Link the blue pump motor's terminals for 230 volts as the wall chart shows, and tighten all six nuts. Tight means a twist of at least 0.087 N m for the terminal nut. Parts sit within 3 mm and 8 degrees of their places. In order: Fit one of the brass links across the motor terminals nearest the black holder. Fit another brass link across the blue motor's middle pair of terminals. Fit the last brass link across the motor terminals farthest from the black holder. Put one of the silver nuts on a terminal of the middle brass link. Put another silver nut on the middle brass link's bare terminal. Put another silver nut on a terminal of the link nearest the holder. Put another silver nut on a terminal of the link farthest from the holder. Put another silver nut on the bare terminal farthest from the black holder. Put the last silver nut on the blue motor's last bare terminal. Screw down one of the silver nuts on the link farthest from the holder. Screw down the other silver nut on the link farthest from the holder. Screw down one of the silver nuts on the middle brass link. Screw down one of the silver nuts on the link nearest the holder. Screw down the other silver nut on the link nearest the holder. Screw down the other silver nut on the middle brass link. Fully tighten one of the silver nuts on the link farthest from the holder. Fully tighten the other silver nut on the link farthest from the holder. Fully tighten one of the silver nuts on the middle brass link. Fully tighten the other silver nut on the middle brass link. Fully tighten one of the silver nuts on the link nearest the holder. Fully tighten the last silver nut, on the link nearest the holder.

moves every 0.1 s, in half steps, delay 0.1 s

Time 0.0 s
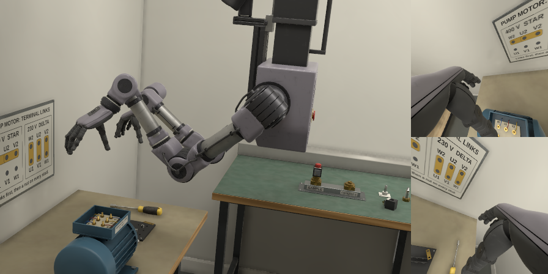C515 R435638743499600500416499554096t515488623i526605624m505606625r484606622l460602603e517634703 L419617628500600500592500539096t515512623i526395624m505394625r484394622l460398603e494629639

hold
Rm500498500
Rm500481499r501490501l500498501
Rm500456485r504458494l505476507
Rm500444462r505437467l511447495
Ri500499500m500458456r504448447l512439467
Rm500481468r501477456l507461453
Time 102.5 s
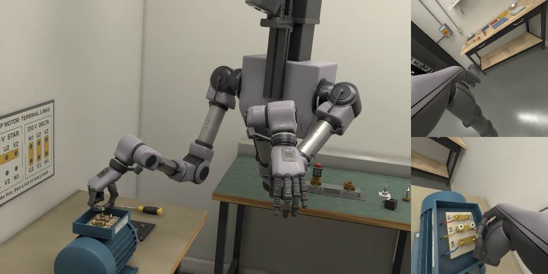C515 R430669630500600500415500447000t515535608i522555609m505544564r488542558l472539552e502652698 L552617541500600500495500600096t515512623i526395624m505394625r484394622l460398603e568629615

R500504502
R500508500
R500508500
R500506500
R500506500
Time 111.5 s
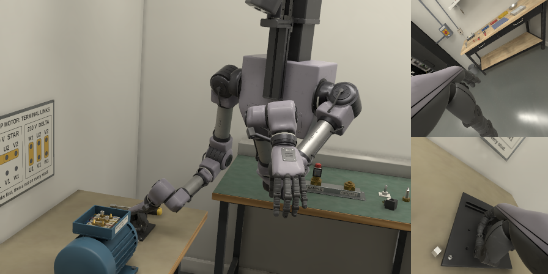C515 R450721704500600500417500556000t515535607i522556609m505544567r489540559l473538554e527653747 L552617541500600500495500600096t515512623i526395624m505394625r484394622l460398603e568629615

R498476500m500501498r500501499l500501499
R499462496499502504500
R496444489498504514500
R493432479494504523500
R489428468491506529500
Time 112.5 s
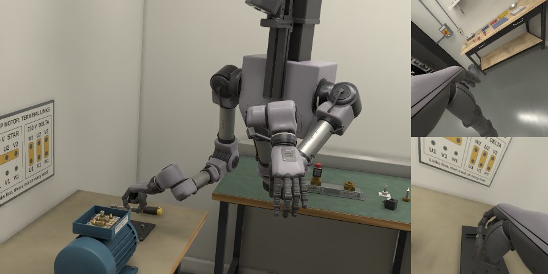C515 R445694692467594489425481563000t515535608i522556609m505545564r488541558l473539553e533654743 L552617541500600500495500600096t515512623i526395624m505394625r484394622l460398603e568629615

R482450438477504527500
R480452436478502523500
R479454432479502515500
R478456427481502505500
R480460428484502497500
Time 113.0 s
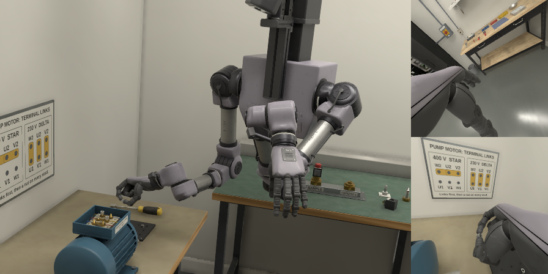C515 R439679674447580473432478570000t515535608i522556609m505545564r488541558l473539553e535657729 L552617541500600500495500600096t515512623i526395624m505394625r484394622l460398603e568629615

R480462426487502494500
R481464422494502487500
R479468419502502478500
R478470413507504471500
R478474413512504467500
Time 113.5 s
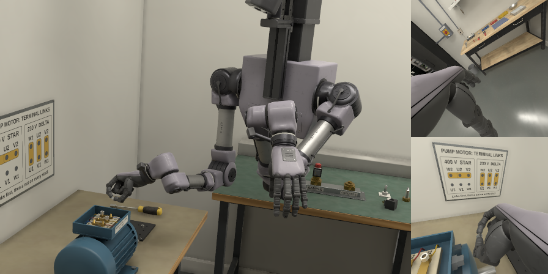C515 R434669653454583468432491573000t515535608i522556609m505545564r488541558l473539553e527657706 L552617542500600500495500600096t515512623i526395624m505394625r484394622l460398603e568629615

R482478414514504466500
R482484414516506466500
R482490412520506467500
R482494414521506469500
R485502422523506471500
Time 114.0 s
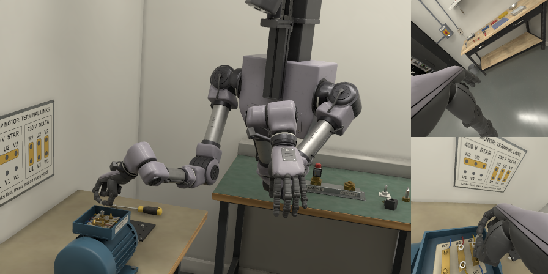C515 R429665629480596482435501576000t515535608i522556609m505545564r488541558l473539553e508644675 L552617541500600500495500600096t515512623i526395624m505394625r484394622l460398603e568629615

R488510439523504473500
R492518464517504481500
R496524485510502489500
R501520496
hold
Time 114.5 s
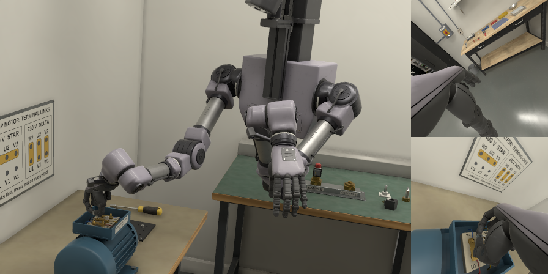C515 R427668616500600500439500579000t515535608i522556609m505545564r488541558l473539553e496626658 L552617541500600500495500600096t515512623i526395624m505394625r484394622l460398603e568629615

hold
hold
R500506500
R498510500
R498510500
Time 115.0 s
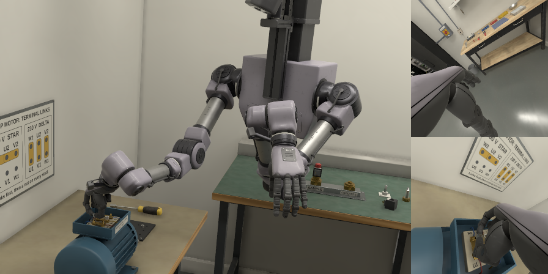C515 R427669616500600500438500579000t515535608i522556609m505545564r488541558l473539553e496625658 L552617541500600500495500600096t515512623i526395624m505394625r484394622l460398603e568629615

R500506500
R500506500
R500506500
R500506500
R500506500
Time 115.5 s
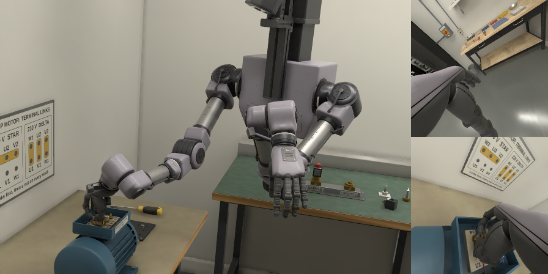C515 R427671616500600500438500579000t515535608i522556609m505545564r488541558l473539553e496626658 L552617541500600500495500600096t515512623i526395624m505394625r484394622l460398603e568629615

R500508500
R500506500
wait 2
Rt500502500i500498499
Rt500501500i500499500
Rt500499500i500501500
hold
Rt500499500i500502500
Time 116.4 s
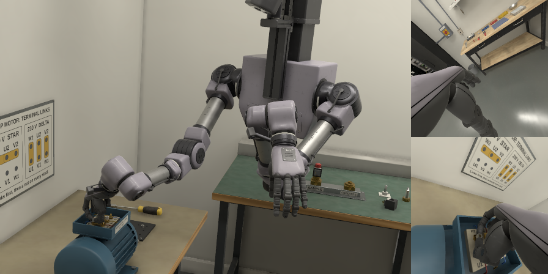C515 R427673616500600500438500579002t515534608i522557609m505545564r488541558l473539553e496625658 L552617541500600500495500600096t515512623i526395624m505394625r484394622l460398603e568629615

Rt500499500i500502500
Rt500497500i500503500
hold
Ri500502500m500500501r500500501l500500501
Rt500501500m500499505r500499504l500499503
Rt500501500i500501500m500499507r500499506l500499505
R500498500m500499507r500499506
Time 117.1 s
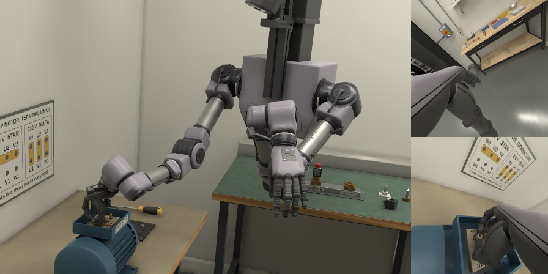C515 R427673616500600500438500579006t515531608i522560609m505544567r489541560l473539555e496626658 L552617541500600500495500600096t515512623i526395624m505394625r484394622l460398603e568629615

Rm500500505l500499504
R500496500r500500502
R500484500t500497500i500504500r500500501
R502468500m500500501r500500501
R506458513493498505500t500497500
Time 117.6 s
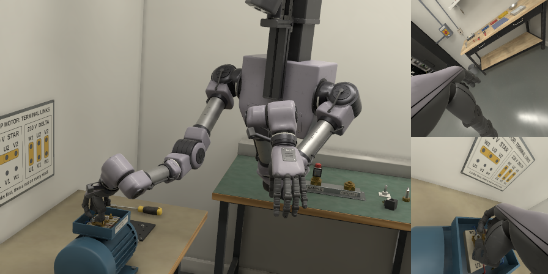C515 R427670616500600500438500579007t515531608i522562609m505543574r489540565l473537559e496626658 L552617541500600500495500600096t515512623i526395624m505394625r484394622l460398603e568629615

R512460537486496514500
R523468567482494521500
R530476588479492527500
R533484603479492531500
R534492609480492533500
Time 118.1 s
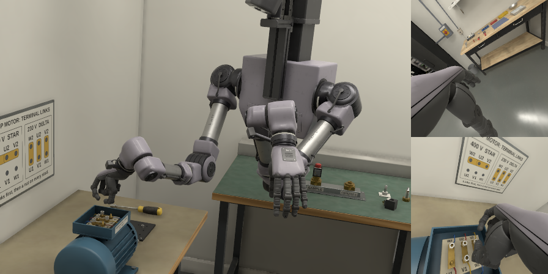C515 R432660631483597484434501575010t515529608i522564609m505543574r489540566l473537559e506641671 L552617541500600500495500600096t515512623i526395624m505394625r484394622l460398603e568629615

R535500607484494532500
R535504605486494534500
R533508605490494535500
R535512605494496534500
R533514603501496529500
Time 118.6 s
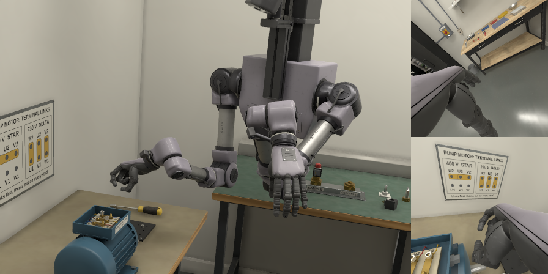C515 R440660659456585470431490571010t515529608i522564609m505543574r489540566l473537559e529656703 L552617541500600500495500600096t515512623i526395624m505394625r484394622l460398603e568629615

R530518598509496520500
R528522598514498513500
R528526596519498507500
R529530594522498500500
R526536589524498490500
